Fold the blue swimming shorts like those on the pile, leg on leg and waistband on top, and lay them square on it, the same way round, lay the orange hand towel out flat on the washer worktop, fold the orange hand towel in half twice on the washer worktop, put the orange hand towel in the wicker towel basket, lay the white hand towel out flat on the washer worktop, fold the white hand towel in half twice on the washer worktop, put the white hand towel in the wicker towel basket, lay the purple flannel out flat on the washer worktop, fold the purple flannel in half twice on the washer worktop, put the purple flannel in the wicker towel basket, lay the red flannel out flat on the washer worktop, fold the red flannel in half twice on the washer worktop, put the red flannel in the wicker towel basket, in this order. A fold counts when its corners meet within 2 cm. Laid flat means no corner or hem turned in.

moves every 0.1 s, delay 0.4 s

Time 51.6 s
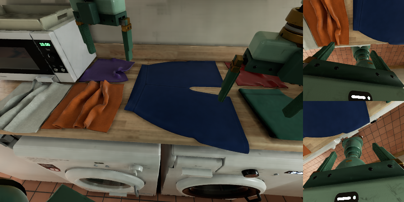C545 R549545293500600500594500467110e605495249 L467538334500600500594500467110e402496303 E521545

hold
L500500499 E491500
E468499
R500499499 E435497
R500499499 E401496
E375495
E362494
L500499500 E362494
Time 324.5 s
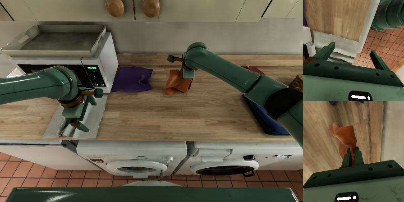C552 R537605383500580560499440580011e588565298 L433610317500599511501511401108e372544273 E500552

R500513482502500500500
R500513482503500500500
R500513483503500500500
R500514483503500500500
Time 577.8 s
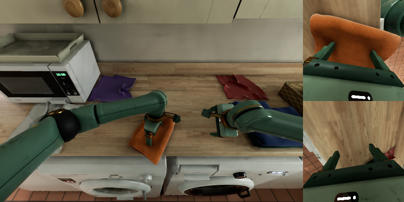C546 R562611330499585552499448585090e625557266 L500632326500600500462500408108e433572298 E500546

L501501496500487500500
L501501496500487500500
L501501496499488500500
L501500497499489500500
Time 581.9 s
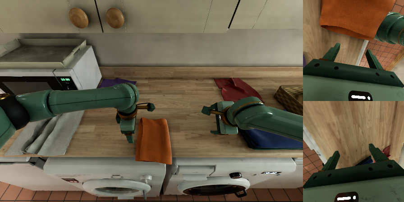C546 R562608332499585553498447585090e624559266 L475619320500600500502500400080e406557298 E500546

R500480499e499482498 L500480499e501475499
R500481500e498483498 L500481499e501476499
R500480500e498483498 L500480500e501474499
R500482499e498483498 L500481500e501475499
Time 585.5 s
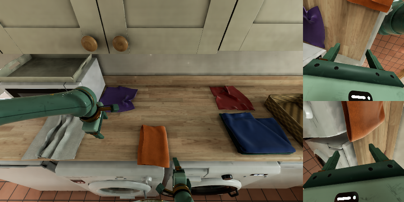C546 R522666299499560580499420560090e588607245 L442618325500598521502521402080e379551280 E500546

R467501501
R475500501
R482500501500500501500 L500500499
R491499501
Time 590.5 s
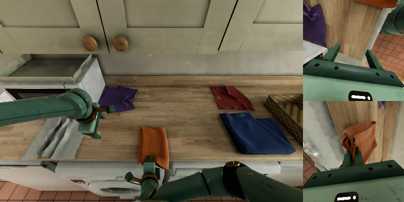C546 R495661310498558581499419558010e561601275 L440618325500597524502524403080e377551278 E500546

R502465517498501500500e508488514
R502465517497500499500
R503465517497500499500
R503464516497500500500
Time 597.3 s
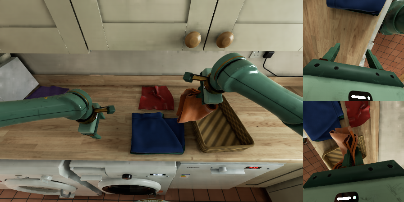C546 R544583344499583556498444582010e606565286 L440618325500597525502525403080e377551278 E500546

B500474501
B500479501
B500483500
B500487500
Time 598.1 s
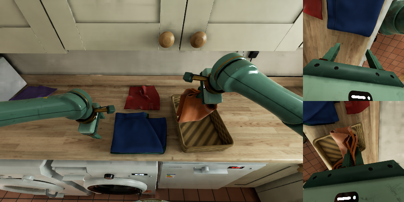C546 R544583344499583556498444583010e606565286 L439618325500597525502525403080e377551278 E500546

hold
hold
hold
hold
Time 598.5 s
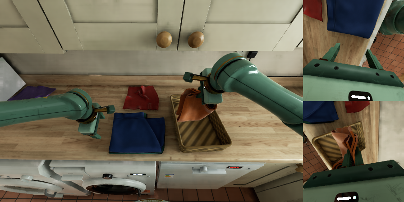C546 R544583344499583557498443582010e606565286 L440618325500597525502525403080e377551278 E500546

hold
hold
hold
hold
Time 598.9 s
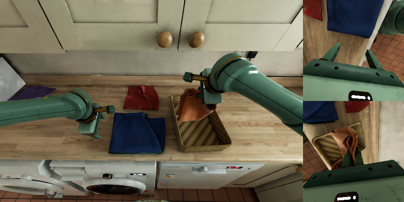C546 R544583344499582557498443582010e606565286 L440618325500597525502525403080e377551278 E500546

hold
hold
hold
hold
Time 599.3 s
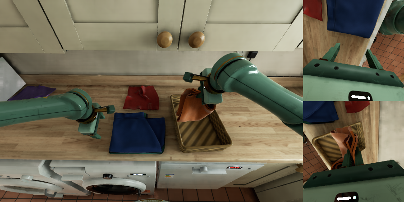C546 R544583344499583556498443582010e606565286 L440618325500597525502525403080e377551278 E500546

hold
hold
hold
hold
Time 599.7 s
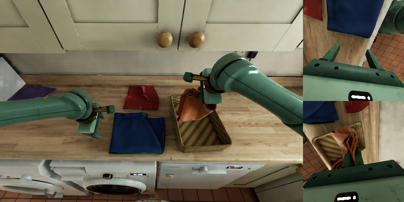C546 R544583344499583556498443582010e606565286 L440618325500597525502525403080e377551278 E500546

hold
hold
hold
hold
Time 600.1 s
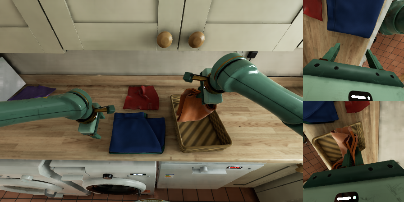C546 R544583344499583556498443582010e606565286 L440618325500597525502525403080e377551278 E500546

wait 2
R505504505503499500500
R511508511506499500500
R515513516509499500500
R516515520511498500500
R514515524512498500500
R510515525511499500500
R506514526510499500500
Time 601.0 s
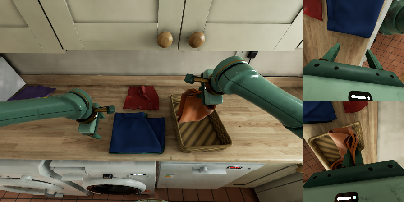C546 R547586348498579561498439579010e608569282 L440618325500597525502525403080e377551278 E500546

R504514527508499500500
R502514528508500500500
R500514529508500501500
R499513529507500500500
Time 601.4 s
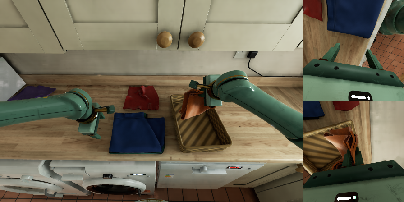C546 R552592358497569572496428569010e609574277 L440618325500597525502525403080e377551278 E500546

R499512530506500500500
R499510533505500500500
R498510534
R498510530
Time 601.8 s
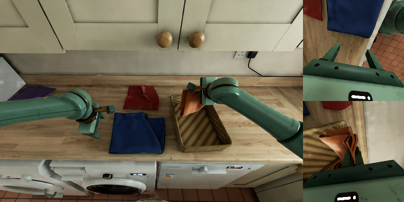C546 R553599371496562578497421562010e605577279 L440618325500597525502525403080e377551278 E500546

R498512522502500500500
R499515506
R499520490500500500500
R500523480
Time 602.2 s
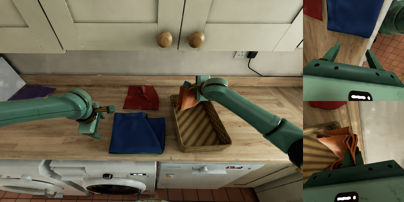C546 R552604385496558581497419558010e597578285 L440618325500597525502525403080e377551278 E500546

R500525476499500500500
R500525476499500500500
R500523477498500500500
R499519479498500500500
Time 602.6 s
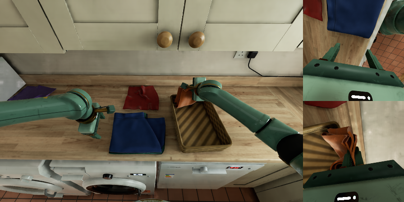C546 R552611386496558581497419558010e597581282 L440618325500597525502525403080e377551278 E500546

R500516482498500500500
R500512486
R500508490499500500500
R500504495
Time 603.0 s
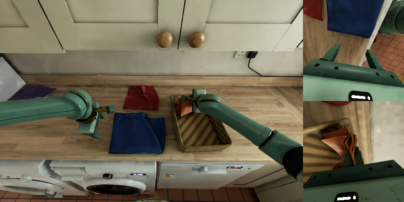C546 R552622376496560580497420560010e599586276 L440618325500597525502525403080e377551278 E500546

hold
hold
hold
hold
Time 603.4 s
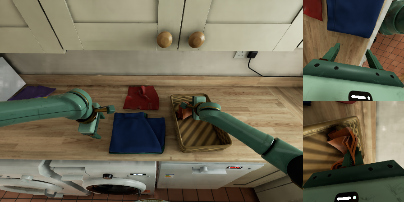C546 R552627371496562578497422562010e600587273 L440618325500597525502525403080e377551278 E500546

hold
hold
hold
hold
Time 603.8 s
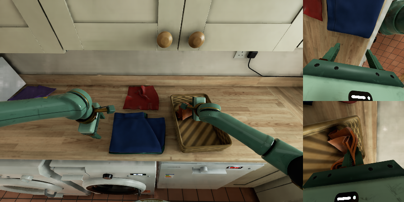C546 R552627371496562578497422562010e600587273 L440618325500597525502525403080e377551278 E500546

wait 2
R500503494498500500500
R500507487496500500500
R500511482494500500500
R500513479492500500500
R500515478490500500500
R500515478490500499500
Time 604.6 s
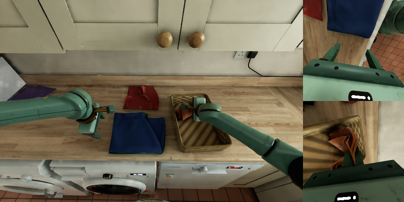C546 R552628368496564576497423564010e601587272 L440618325500597525502525403080e377551278 E500546

R500516478489500499500
R499516477487500500500
R499517476486499500500
R499517476485499499500
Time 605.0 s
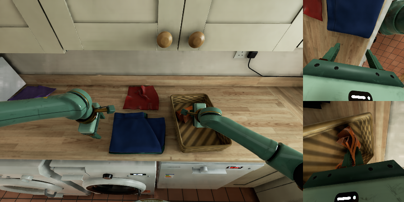C546 R552635360497573568496432573010e603588270 L440618325500597525502525403080e377551278 E500546

R499517477484500499500
R498517479483501499500
R498517481483500500500
R499516483483500500500
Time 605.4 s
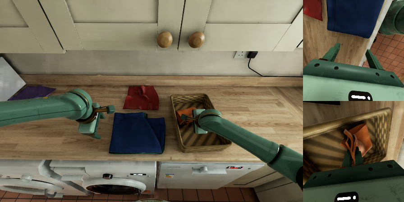C546 R552642350497585553495447585010e603588269 L440618325500597525502525403080e377551278 E500546

R499513486485500499500
R499511489487500499500
R499508492490500500500
R499505494492500500500
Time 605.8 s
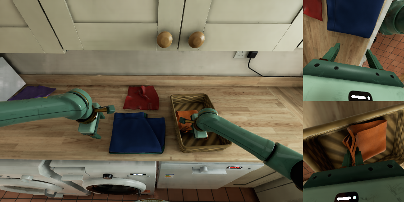C546 R552650342498595531495469595010e601588272 L440618325500597525502525403080e377551278 E500546

hold
hold
R501500499499500500500
hold
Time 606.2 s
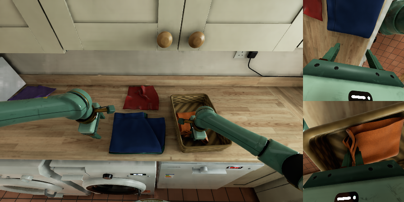C546 R551654338499599517495483598010e598588275 L440618325500597525502525403080e377551278 E500546

hold
R500502498499500500500
R501505496498500500500
R501507494
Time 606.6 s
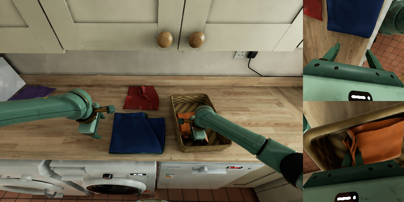C546 R551654338499599515494485599010e597588275 L440618325500597525502525403080e377551278 E500546

R501507494498500500500
R501507494
R501507494498500500510
R501505494
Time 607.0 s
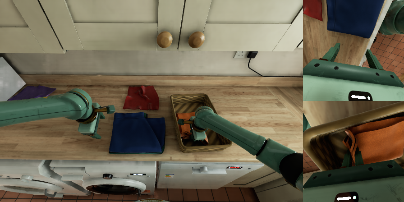C546 R552656337499599514494486599010e597589274 L440618325500597525502525403080e377551278 E500546

R501502495499500500504
R501500495
R501500495500500500512
R500500494
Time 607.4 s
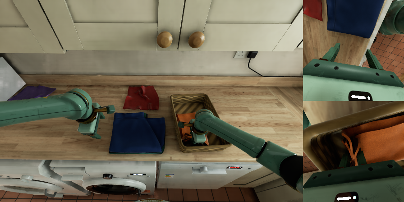C546 R552658335499599512494488599020e597589274 L440618325500597525502525403080e377551278 E500546

R500500495
R500496496499500499500
R500491498
R500487499498500500500
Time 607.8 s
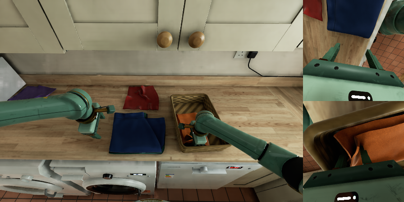C546 R552659332499599512494488599036e598589272 L440618325500597525502525403080e377551278 E500546

R500485499497500500505
R500485500497500500500
R500486501497500500506
R500488504497500500500
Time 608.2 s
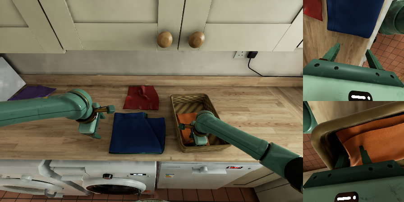C546 R552656331500599511494489599036e599588272 L440618325500597525502525403080e377551278 E500546

R500488507497500500506
R501489510497500500500
R501490513497500500504
R501492513497500500500
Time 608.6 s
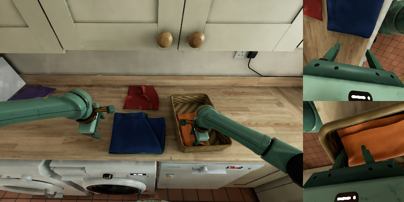C546 R552650332500600507494493600048e600586275 L440618325500597525502525403080e377551278 E500546

R501493512498500500500
R501495510
R501497507499500500500
R500498504
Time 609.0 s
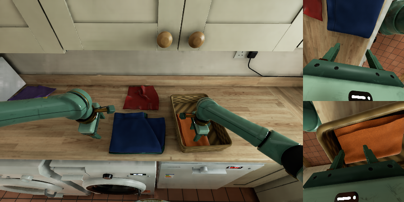C546 R553646337500600502494498600058e597584280 L440618325500597525502525403080e377551278 E500546

R500499501500500500503
hold
hold
hold
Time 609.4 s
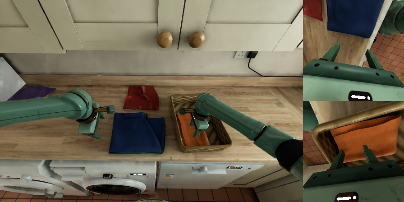C546 R553644340500600500494500600058e595583282 L440618325500597525502525403080e377551278 E500546

hold
R499503503
R498506506
R496509508
R496512508
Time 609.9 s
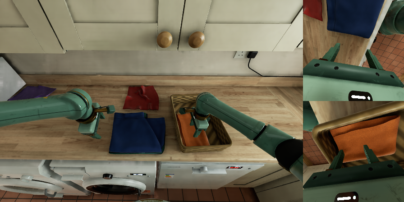C546 R553644340500600500494500600061e595583282 L440618325500597525502525403080e377551278 E500546

R497514507
R497514505
R498514503
R497514502
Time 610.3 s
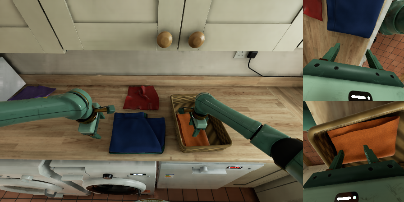C546 R552648343500600500494500600061e591584284 L440618325500597525502525403080e377551278 E500546

R498513501
R499511500
R500509500
R500506500
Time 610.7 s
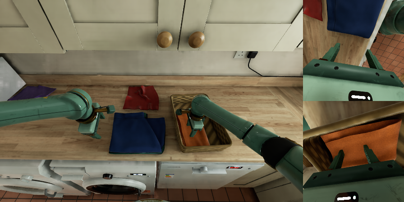C546 R551653345500600500494500600061e588585285 L440618325500597525502525403080e377551278 E500546

R500503500500500500497
R500501500500500500490
hold
R500501500500500500509
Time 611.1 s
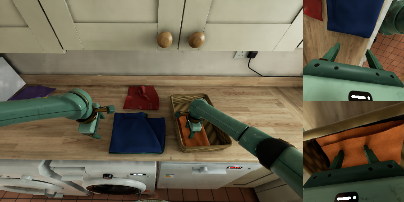C546 R550659346500600500494500600060e585587285 L440618325500597525502525403080e377551278 E500546

hold
R500500499
hold
hold
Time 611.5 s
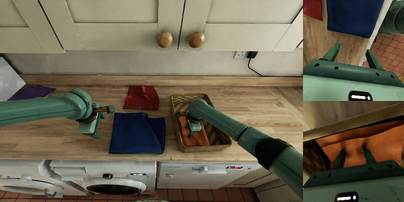C546 R550659346500600500494500600051e585587285 L440618325500597525502525403080e377551278 E500546

R498501500
R496500500
R495500500
R495500500
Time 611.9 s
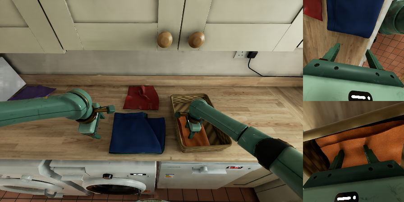C546 R550659346500600500494500600060e585587285 L440618325500597525502525403080e377551278 E500546

R495500500
R495500500
R495500500
R495500500
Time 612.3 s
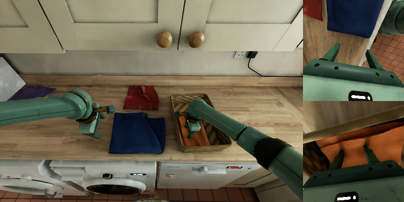C546 R549659346500600500494500600060e583587285 L440618325500597525502525403080e377551278 E500546

R497500499500500500500
hold
hold
R499501500
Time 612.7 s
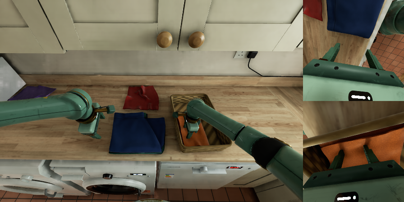C546 R548659346500600500494500600060e583587286 L440618325500597525502525403080e377551278 E500546

hold
hold
R499493499500500500504
R500485499500500500510
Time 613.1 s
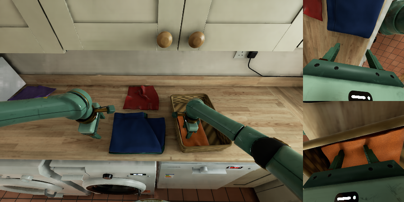C546 R547659346500600500495500600060e582587286 L440618325500597525502525403080e377551278 E500546

R501478499
R500474498500500500506
R497472496
R494472494499500500506
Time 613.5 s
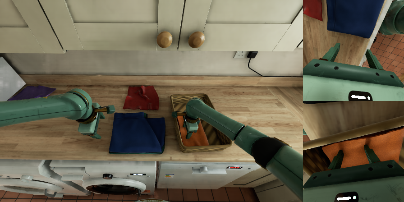C546 R547656346500600500494500600070e584586286 L440618325500597525502525403080e377551278 E500546

R490473492
R487475491500500500504
R486481489
R485485487
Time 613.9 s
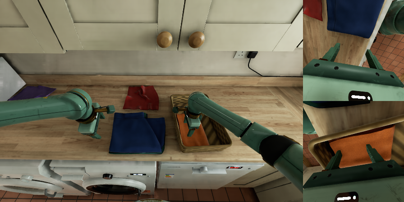C546 R545644344500600500494500600082e588583286 L440618325500597525502525403080e377551278 E500546

R482489486
R481491485499500500504
R481494484
R483496486
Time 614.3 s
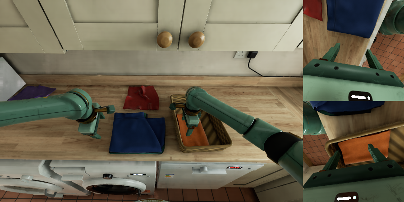C546 R541637340500600501494499600086e589582287 L440618325500597525502525403080e377551278 E500546

R487498488
R491499491
R495500495
hold
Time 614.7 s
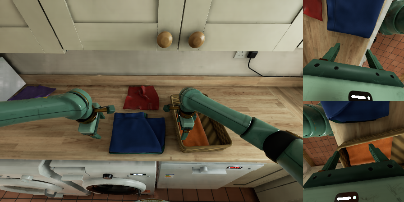C546 R533633334500600500494500600090e588581288 L440618325500597525502525403080e377551278 E500546

hold
R500499500
R499498500500500500505 L500499500500500500507
R496492503 L502499502498500500500
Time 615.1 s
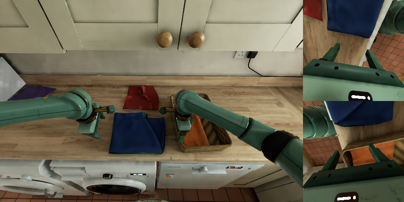C546 R529633331500600500495500600090e587582288 L440618325500597525502525403080e377551278 E500546

R491485507500501500509 L504498505496500500512
R486478511500502500500 L507496508494501500500
R482475513500503500508 L509495511493501500511
R479476512 L510495513492500500500
R477478511500502500500 L510495514492500500500
